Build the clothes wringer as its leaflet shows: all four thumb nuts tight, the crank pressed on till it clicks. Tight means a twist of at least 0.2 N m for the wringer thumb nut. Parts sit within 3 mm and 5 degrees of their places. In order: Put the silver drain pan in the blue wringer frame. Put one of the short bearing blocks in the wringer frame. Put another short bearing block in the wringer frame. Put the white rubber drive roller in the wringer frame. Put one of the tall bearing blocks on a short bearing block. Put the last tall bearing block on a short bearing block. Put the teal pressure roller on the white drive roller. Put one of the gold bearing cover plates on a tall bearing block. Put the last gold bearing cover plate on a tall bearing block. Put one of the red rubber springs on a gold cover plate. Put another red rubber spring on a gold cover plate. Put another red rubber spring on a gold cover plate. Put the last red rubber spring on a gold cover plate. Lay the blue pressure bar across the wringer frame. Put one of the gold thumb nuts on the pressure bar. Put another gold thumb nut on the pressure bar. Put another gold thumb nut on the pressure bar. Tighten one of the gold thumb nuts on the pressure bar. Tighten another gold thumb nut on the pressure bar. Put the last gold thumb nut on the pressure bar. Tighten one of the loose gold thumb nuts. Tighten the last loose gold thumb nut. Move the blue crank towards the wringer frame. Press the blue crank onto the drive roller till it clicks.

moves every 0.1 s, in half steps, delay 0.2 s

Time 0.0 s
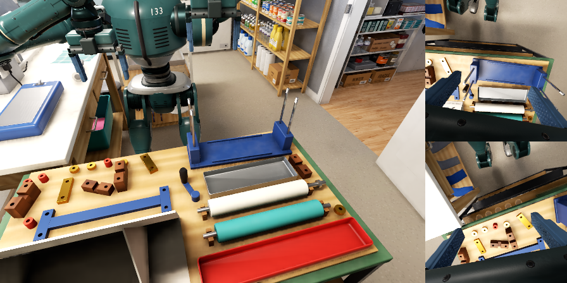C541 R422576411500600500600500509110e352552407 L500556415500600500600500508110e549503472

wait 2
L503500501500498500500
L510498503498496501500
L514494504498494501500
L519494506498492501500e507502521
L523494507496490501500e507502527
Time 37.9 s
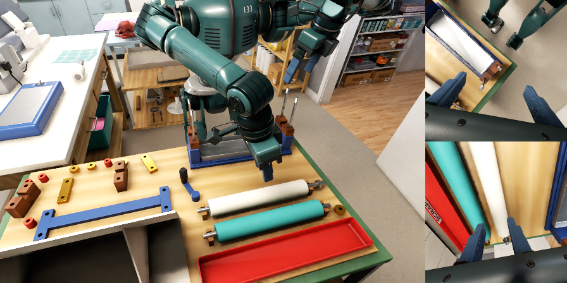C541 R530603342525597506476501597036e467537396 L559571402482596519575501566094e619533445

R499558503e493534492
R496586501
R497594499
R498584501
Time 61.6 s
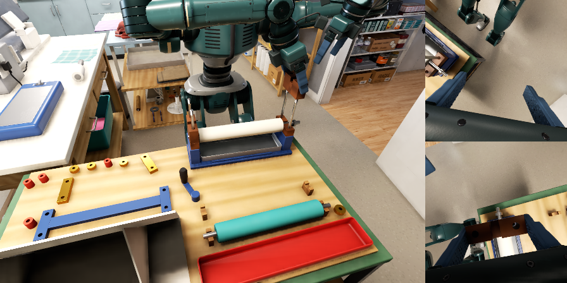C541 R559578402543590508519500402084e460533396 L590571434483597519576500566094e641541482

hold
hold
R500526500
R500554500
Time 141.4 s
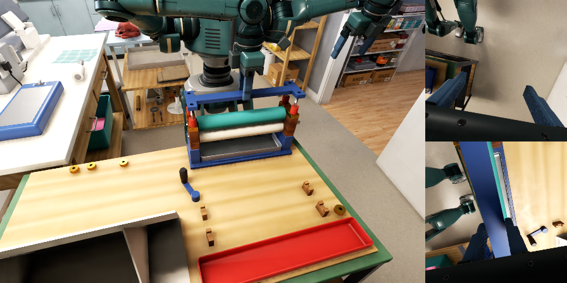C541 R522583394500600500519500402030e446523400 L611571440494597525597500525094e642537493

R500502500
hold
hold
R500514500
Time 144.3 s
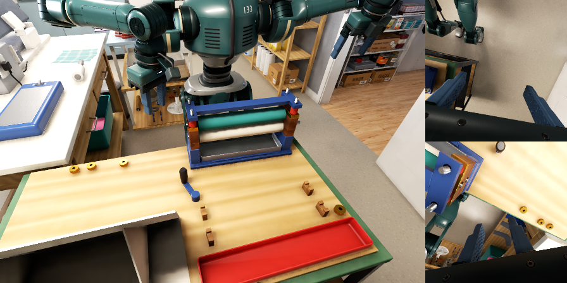C541 R454588383486599510438500422040e398534422 L611571440494597525597500525094e642537493

R386560482506542506500
R386560482506544506500
R386560482508544506500
R390562483508540506500
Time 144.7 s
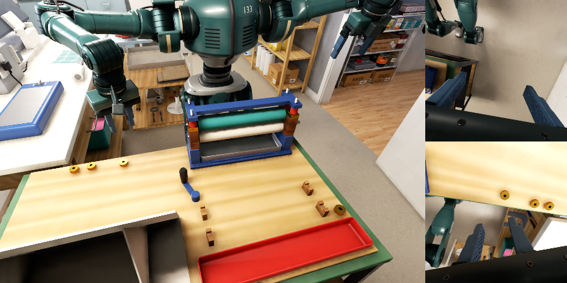C541 R430601379487597519417500445040e390543429 L611571440494597525597500525094e642537493

R395570483506538504500
R420574487505530502500
R458574493503516503500
R488556496e504518492
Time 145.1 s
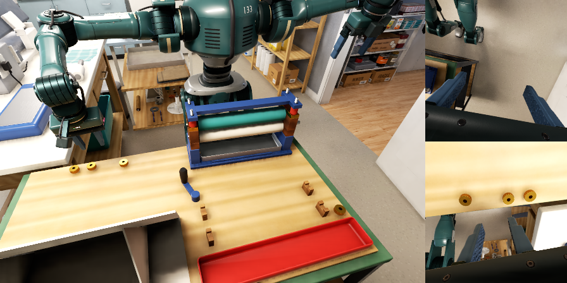C541 R407615376491596528404500472040e388549431 L611571440494597525597500525094e642537493

R499526498e499518498
Re499506503
hold
hold
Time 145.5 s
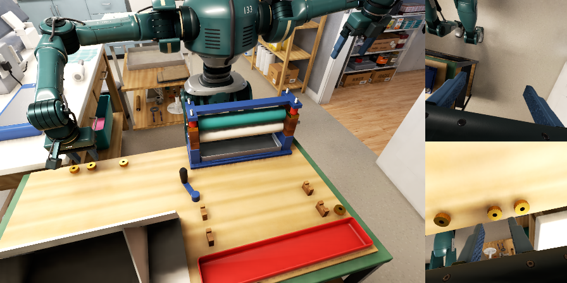C541 R404624375492595530403499476040e389551430 L611571440494597525597500525094e642537493

hold
R500522500
R502542499
R502544499
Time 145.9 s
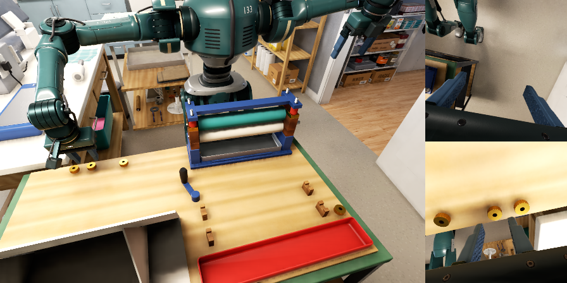C541 R404625375492595529403499476040e389552429 L611571440494597525597500525094e642537493

R502532499
R500518500
hold
hold
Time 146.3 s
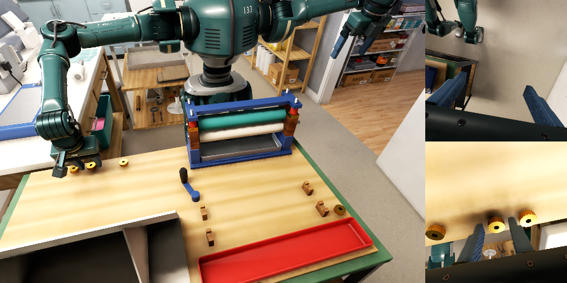C541 R404633375491595530403499475040e390553427 L611571440494597525597500525094e642537493

hold
R500500500499500498476
hold
hold
hold
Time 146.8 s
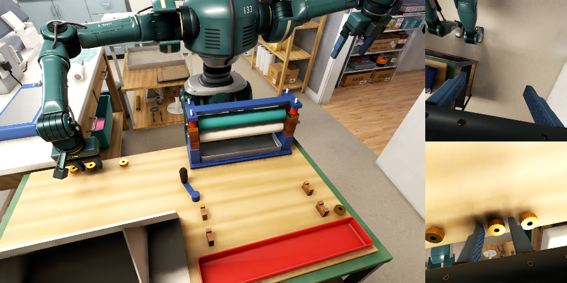C541 R404633375492595529403500475031e390553428 L611571440494597525597500525094e642537493

hold
hold
R503482501
R507450502
R527424505
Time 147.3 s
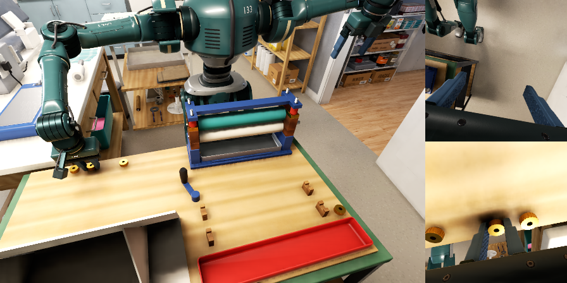C541 R404633375492595530403500475025e390553428 L611571440494597525597500525094e642537493

R560412513501502502500
R585408520
R599406523502502499500e506472494
R601408524502502499500e515468482
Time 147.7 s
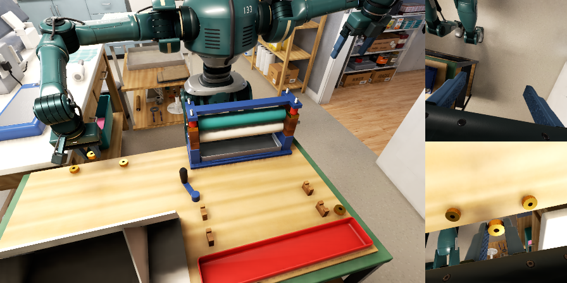C541 R413617377492595529403499476025e388550430 L611571440494597525597500525094e642537493

R601410524502502499500e523466473
R601412524502502499500e528464469
R605410523502502499500
R608418526502502499500
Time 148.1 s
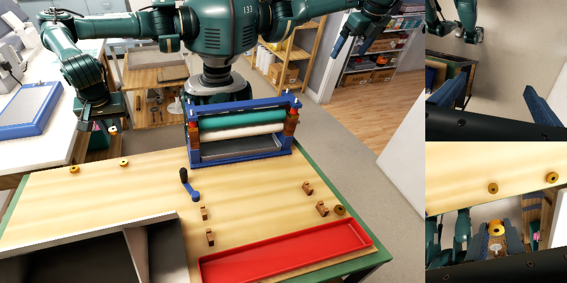C541 R434597383492595529403499477025e392543426 L611571440494597525597500525094e642537493

R617430526502504499500
R622450528e562454453
R631470529e572454452
R622486528500502500500
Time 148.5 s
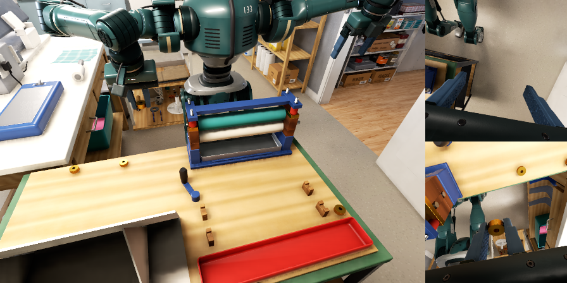C541 R458581388492595529402499479025e403533417 L611571440494597525597500525094e642537493

R601496524
R569500516501502497500
R532502506501502497500
hold
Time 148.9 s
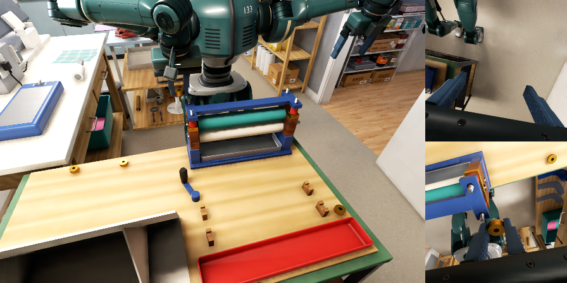C541 R481578394492595529402498480025e416528409 L611571440494597525597500525094e642537493

hold
hold
hold
R497504499
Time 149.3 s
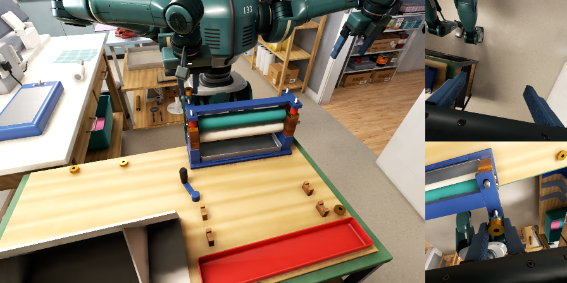C541 R483579394493595530402499481025e417528408 L611571440494597525597500525094e642537493

R497508499
R500512500
R500514500
R500516500
R500516500
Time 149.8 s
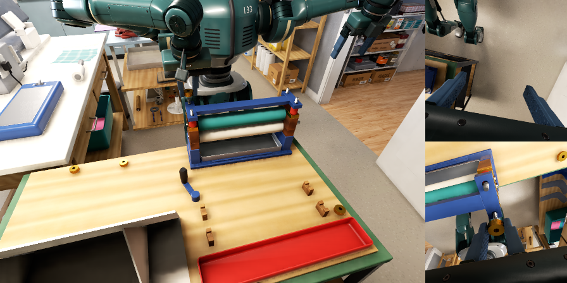C541 R483581394493595530402499481025e417529408 L611571440494597525597500525094e642537493

R500516500
R500518500
R500512500
hold
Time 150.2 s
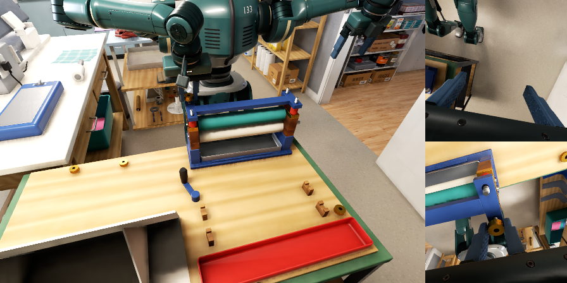C541 R483584394493595530402499481025e417530408 L611571440494597525597500525094e642537493

hold
R502500499500500500514
R502500499500500500512
hold
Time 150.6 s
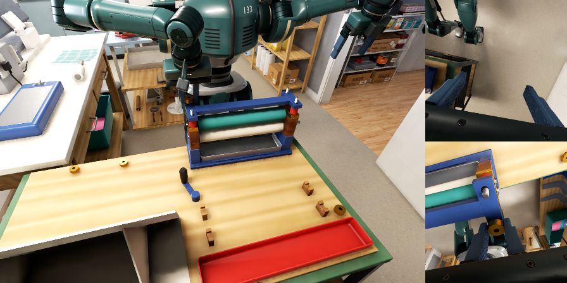C541 R483585394493595530402499481028e417530407 L611571440494597525597500525094e642537493

hold
R502488487
R507468464
R490464446
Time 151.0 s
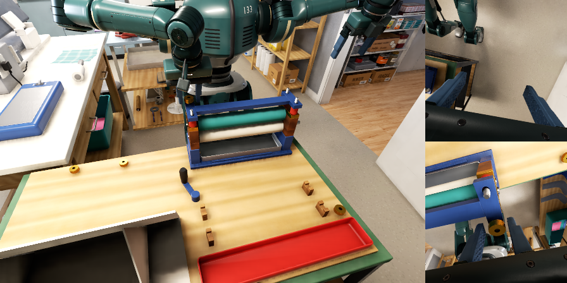C541 R483584393493595530402499481037e417530407 L611571440494597525597500525094e642537493

R453480438e489500506
R416510446e460514518
R392540467499498498500e436528530
R383560485
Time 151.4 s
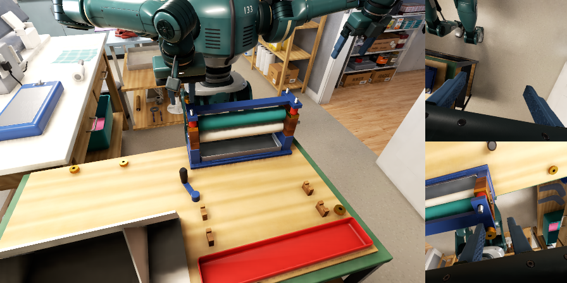C541 R475580381493595530402499481037e415530408 L611571440494597525597500525094e642537493

R380566490498498501500
R382564490499498503500
R382564490
R382564488500498500500
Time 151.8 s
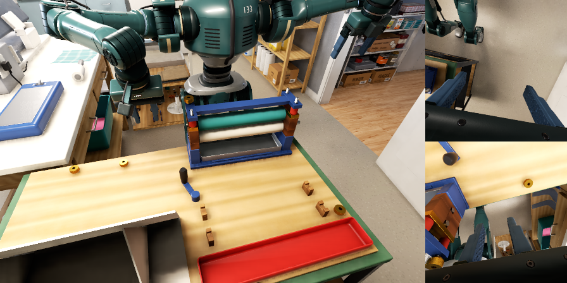C541 R449593378493595529402500479037e400539417 L611571440494597525597500525094e642537493

R382564488
R382564488498498501500e468526536
R384564489e476520529
R382564490500498500500e482518523
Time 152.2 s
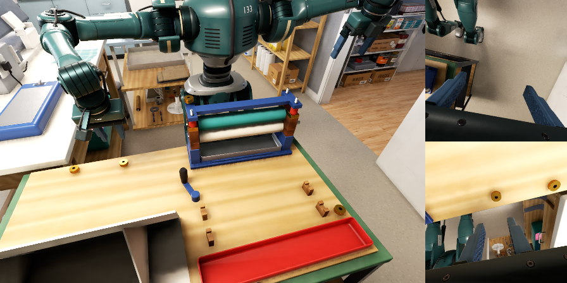C541 R424607376493595530402500478037e392547426 L611571440494597525597500525094e642537493

R382564488500496500500
R394556488
R413546492499498503500
R443530494
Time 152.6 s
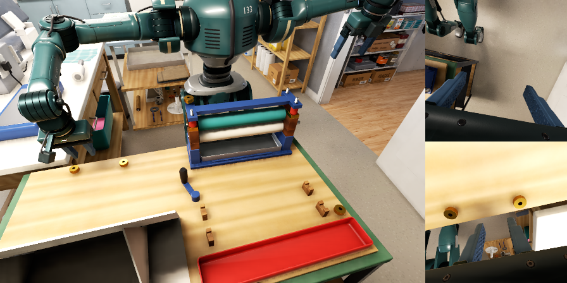C541 R399620373493595530403500476037e389551429 L611571440494597525597500525094e642537493

R473514496
hold
hold
R502522499
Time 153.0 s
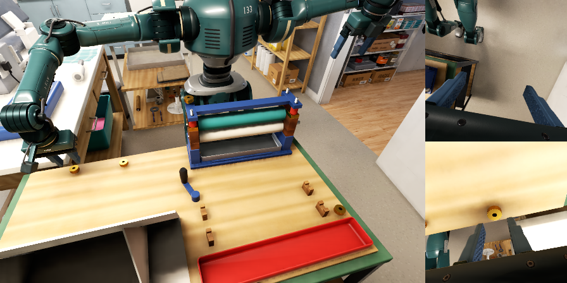C541 R392625373492595530403500476037e389552429 L611571440494597525597500525094e642537493

R502542499
R502544499
R501532497
R500516500
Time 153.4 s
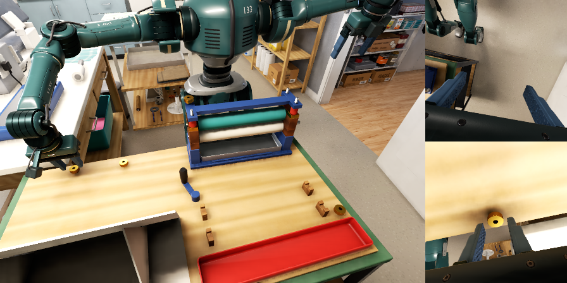C541 R392631372492595530403499476037e390553427 L611571440494597525597500525094e642537493

hold
R500500500
hold
R500500500500500500479
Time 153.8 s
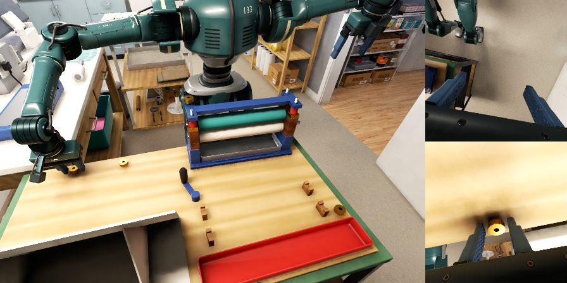C541 R392633372492595530403499476037e390554427 L611571440494597525597500525094e642537493

hold
hold
hold
R502496499
R504468501
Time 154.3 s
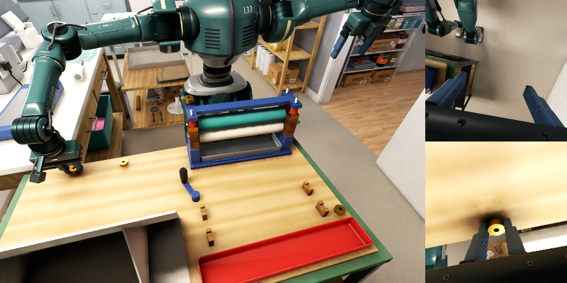C541 R392633372492595530403499476025e390554427 L611571440494597525597500525094e642537493

R515440501
R553428505
R591430511
R611436515500502500500e504480494
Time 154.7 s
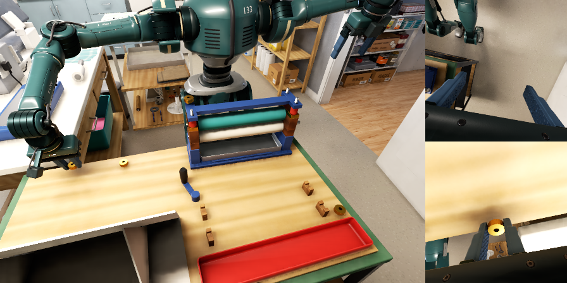C541 R394625373492595529403499476025e389552430 L611571440494597525597500525094e642537493

R619438514e512472485
R620440516502502499500
R622440515
R622438515
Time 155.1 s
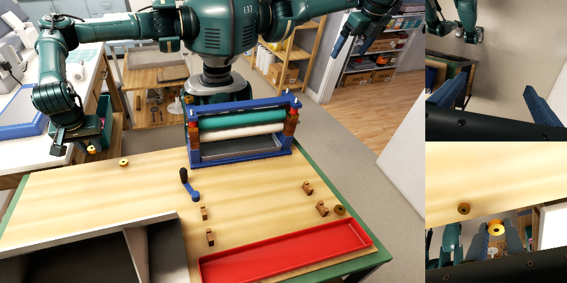C541 R418611376492596528403499477025e391547427 L611571440494597525597500525094e642537493

R620440516
R622440515
R622440515502502499500e556458453
R622440515
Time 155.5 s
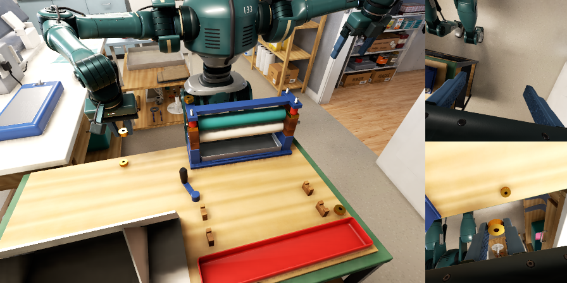C541 R443598379492595529403499477025e399541419 L611571440494597525597500525094e642537493

R620440516499502498500
R620440516499502498500
R619440514
R621442514e590456467
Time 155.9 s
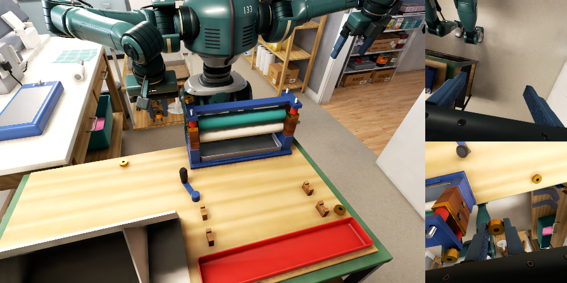C541 R469586383492595529402499478025e413532409 L611571440494597525597500525094e642537493

R623448515500502500500e597458473
R626462516e602468476
R629476517e609478478
R632494516501502497500e612490483
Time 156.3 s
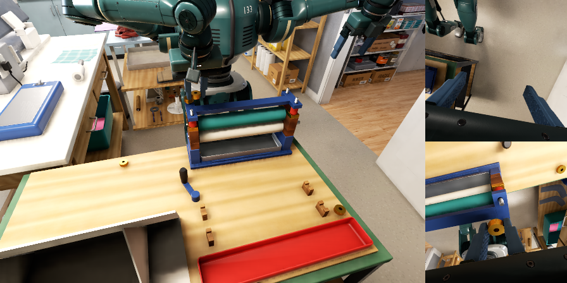C541 R495574386492595529402499479025e434524402 L611571440494597525597500525094e642537493

R632508516
R630516515
R632518516
R632520516497502499500
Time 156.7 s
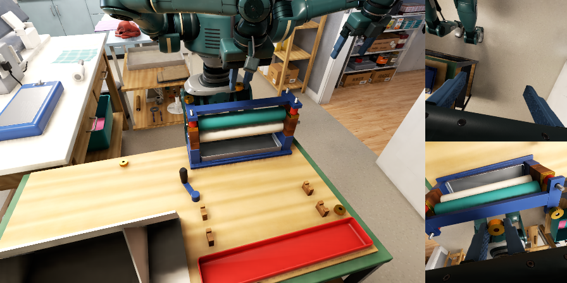C541 R524573390493595530402499480025e459523400 L611571440494597525597500525094e642537493

R628522515
R608518512
R582514510
R544508504499502498500
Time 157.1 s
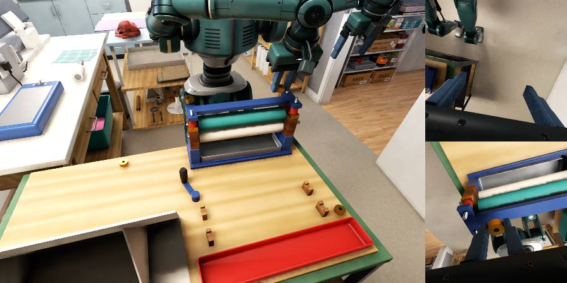C541 R551577394493595530402499481025e486529404 L611571440494597525597500525094e642537493

hold
R499500496
hold
hold
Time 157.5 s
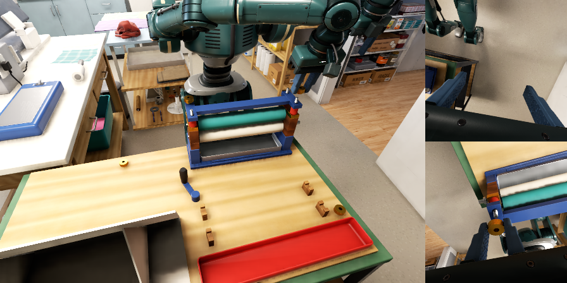C541 R559579395494595530402500482025e492531407 L611571440494597525597500525094e642537493

R499506498
R499510498
R499514498
R500514500
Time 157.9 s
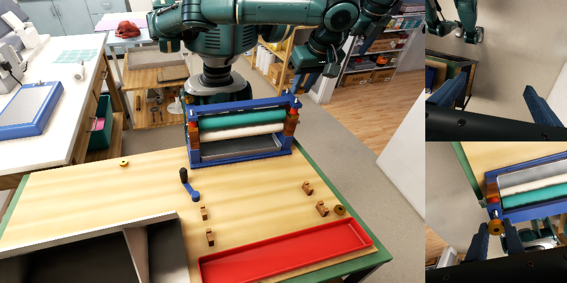C541 R559579395494595530402500482025e492531406 L611571440494597525597500525094e642537493

R500514500
R500514500
R500518500501500502500
R499520498
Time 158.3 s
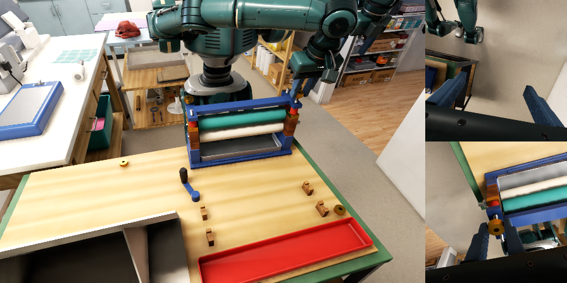C541 R560582395495595530402500481025e492532406 L611571440494597525597500525094e642537493

R499512498
hold
hold
R501500497499500498515 L500500500500500500460
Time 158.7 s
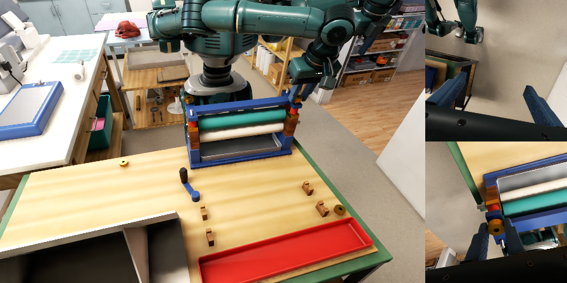C541 R559585395494595530402499481025e492534405 L611571440494597525597500525094e642537493

R501500497499500498511 L500500500500500500460
L500500500500500500460
R500500500 L500500500500500500460
L500500500500500500467
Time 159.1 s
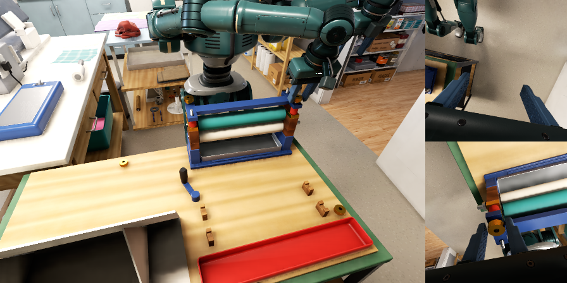C541 R559585395494595530402500481036e492534405 L611571440494597525597500525075e642537493

hold
hold
hold
R501496496 L498502494
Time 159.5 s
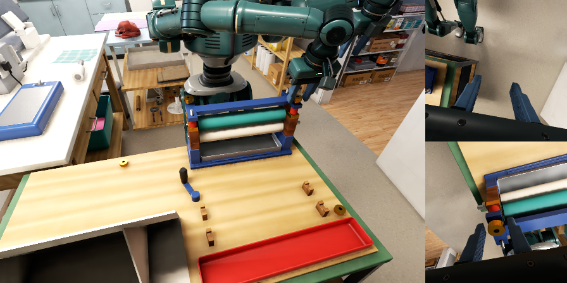C541 R559585395494595530402500481036e492534405 L611571440494597525597500525039e642537493

R500484477500502500500 L492516469493502498500
R495470455500510500500 L484532440486502496500
R461466448498532501500 L476546413482500496500
R422470451498556501500 L470554394477500495500
